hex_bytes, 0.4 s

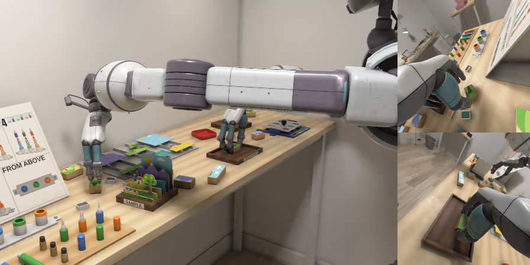R 130 535 1560, 0 100 0, -61 0 -79, 49, tips 22 21 153, 30 90 154, 5 90 154. L -312 500 1236, 0 100 0, -14 0 99, 59, tips 21 -19 153, 30 -98 155, 6 -98 154. Base. Camera 571, 0 30 95, 100 0 0

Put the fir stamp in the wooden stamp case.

8008007F9800800800BB58108A47E88027C97F57FF7F47F68008008008008008007FE800800800800800800800800800800800800
